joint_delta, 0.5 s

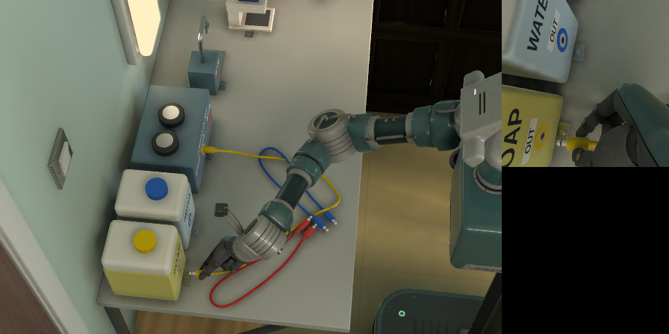R joints 62 11 -73 89 -150 93 3, 619 94 48, 64 49 -59, 1 -77 -64, 3, tips 12 32 124, 18 57 125, 7 45 63, -10 43 56, -22 42 51. Torso joints 631. Base. Camera 333 853 1736, 11 -52 -85, -99 -14 -4

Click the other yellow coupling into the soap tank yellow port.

R529473496445555524531497t504514496i501488495m500500500r500500499l500500500 T502 B500500500
